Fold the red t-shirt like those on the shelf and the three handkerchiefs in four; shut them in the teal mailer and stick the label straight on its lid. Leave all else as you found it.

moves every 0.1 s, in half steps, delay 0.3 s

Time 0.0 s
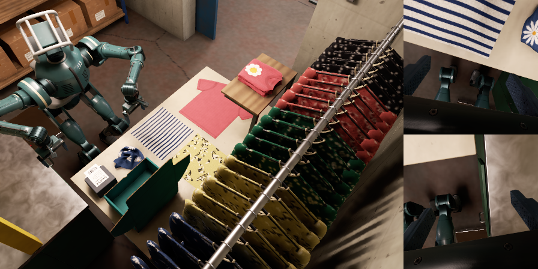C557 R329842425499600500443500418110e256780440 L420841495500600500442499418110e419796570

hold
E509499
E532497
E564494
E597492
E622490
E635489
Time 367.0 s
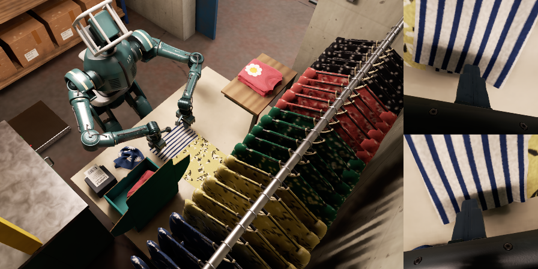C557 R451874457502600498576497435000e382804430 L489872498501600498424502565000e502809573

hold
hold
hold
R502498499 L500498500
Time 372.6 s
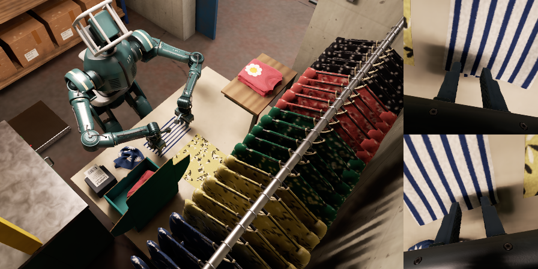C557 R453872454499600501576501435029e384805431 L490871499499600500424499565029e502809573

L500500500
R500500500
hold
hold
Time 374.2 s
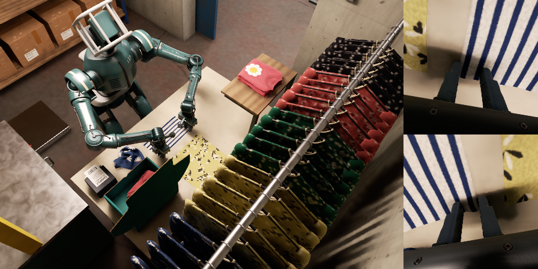C557 R457875450500600500576500435024e386806432 L493874497500600500424500565029e502811571

R500506500 L500508500500500500509
R500508500
R498508501500500500496 L500508500500500500495
R497506503 L497508503
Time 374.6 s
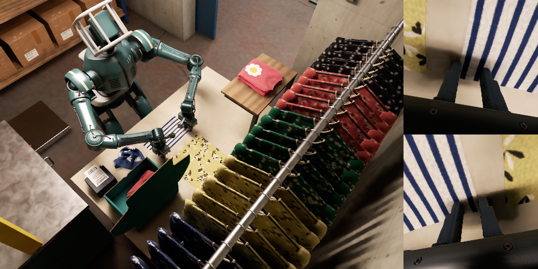C557 R457876450500600500576500435024e386807432 L493875497500600500424500565026e502811571

R496506501500500500495 L495508504500500500490
R494506502 L497508505
R494508502500500500497 L497508505499500498495
R495508504 L495508507
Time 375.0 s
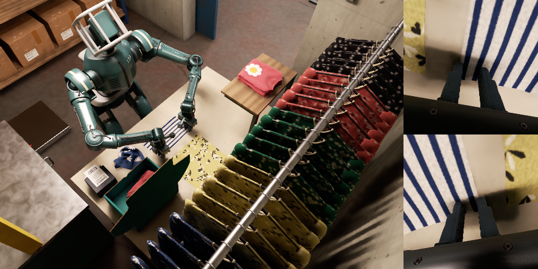C557 R456876451500600500576500435016e386807432 L492875497500600500424500565019e502811571

R495506504500500500488 L495508507500500500493
R493506504 L495508507501500502494
R494508502 L497508505
R496508501 L495508507500500500495
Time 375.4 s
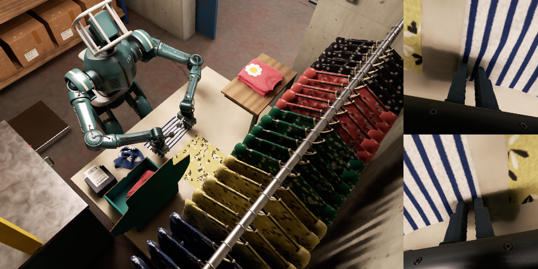C557 R456876451500600500576500435008e385807432 L492875498500600500424501565010e502811572

R496506501 L495508507
R496506501
R497508500
hold
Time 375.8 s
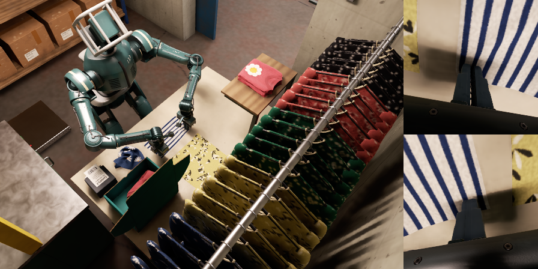C557 R455876452500600500576500435000e384807432 L490875499500600499424501565000e502811573

hold
hold
R497508500498500501500
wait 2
R496498501 L500500503503500500500
R496490501501500502518 L500492503504500502518
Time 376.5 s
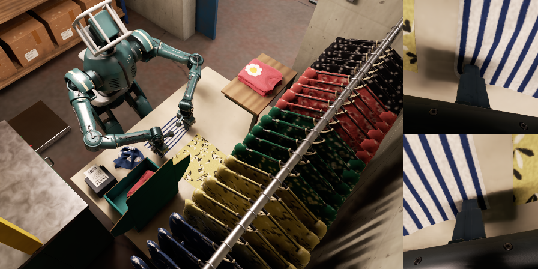C557 R455876452500600500576499435000e384807432 L490875499500600499424501565000e502811573

R496484501 L500486500
R497484503500500500533 L502484499500500500537
R495490504 L503490497
R495496504 L505498496
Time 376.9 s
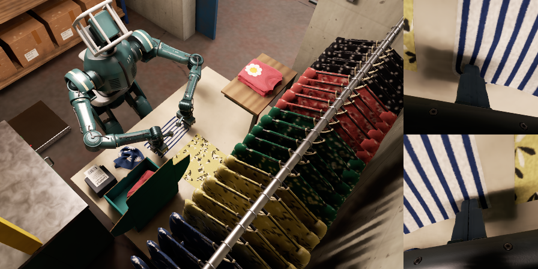C557 R454875452500600500576500435008e384806431 L490874499499600501424499565003e502811573

R497504503 L503504497
R498508501 L502508499
R498506501
hold
